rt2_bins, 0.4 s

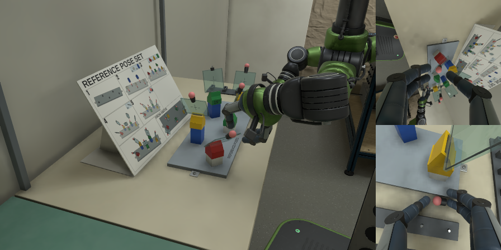R 380 -53 21, 59 17 -79, 50 -85 19, 31, tips 0 -24 145, 12 24 146, -12 24 146. L 223 440 194, 52 -33 -79, 86 25 45, 29, tips 0 24 145, 12 -22 147, -12 -23 147. Base. Camera -48 1041 550, 51 -72 -47, -82 -57 0

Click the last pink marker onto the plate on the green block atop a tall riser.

0 129 128 127 128 128 128 206 128 132 128 128 124 128 128 125 128 128 128 128 128 128 128 196 128 128 128 128 128 128 128 128 128 128 128 128
